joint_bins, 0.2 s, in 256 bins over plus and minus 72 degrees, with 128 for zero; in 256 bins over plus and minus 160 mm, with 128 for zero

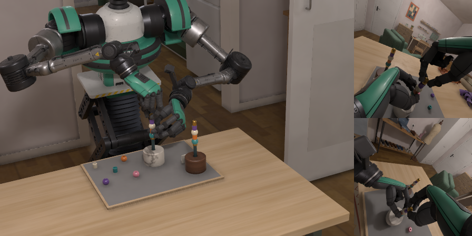R joints 87 46 -68 107 75 -69 19, 535 -77 172, 0 1 -100, 76 65 1, 5, tips 14 35 124, 25 55 126, 6 54 125, -10 43 56, -22 41 51. L joints 52 36 -62 113 18 -38 115, 536 -71 113, 15 -89 -42, -99 -17 1, 11, tips 15 -31 124, 24 -55 126, 6 -59 125, -10 -40 66, -21 -39 59. Torso joints 218. Base. Camera 2057 -626 884, -84 35 -41, 40 91 -4

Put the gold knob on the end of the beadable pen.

128 128 127 129 124 127 135 0 128 128 128 128 128 128 128 128 128 128 128 128 128 128 128 128 128 128 128 128 128 128 0 128 122 126 128 131 127 128 131 127 128 128 127 128 128 127 128 128 128 128
